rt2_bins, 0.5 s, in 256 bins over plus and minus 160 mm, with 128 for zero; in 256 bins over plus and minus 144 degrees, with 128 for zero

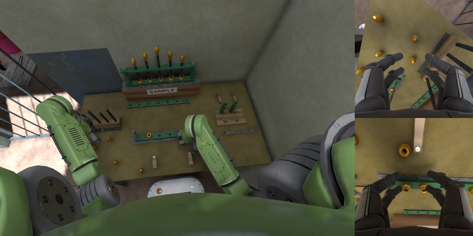R 342 -97 66, 15 1 -99, -7 100 0, 55, tips 18 -35 147, 18 36 147, -18 35 146, -18 -35 147. L 385 353 129, 0 0 -100, 88 47 0, 46, tips 18 31 147, 18 -31 147, -18 -30 147, -18 30 147. Base. Camera 93 -6 840, 43 -5 -90, -11 -99 0

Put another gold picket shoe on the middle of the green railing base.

0 105 106 126 128 128 95 144 128 128 128 128 128 128 128 128 128 128 128 128 128 128 128 128 128 128 163 128 128 128 128 128 128 128 128 128 128 128 128 128 128 128
